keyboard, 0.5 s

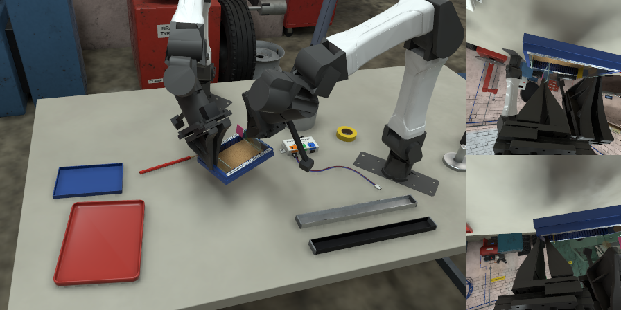R -15 571 681, 47 72 -50, 74 -1 68, 7. L 67 531 740, -54 58 61, -73 4 -68, 0. Camera 664, 3 62 78, 100 -5 0

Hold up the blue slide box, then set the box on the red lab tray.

R> x7 L> f4
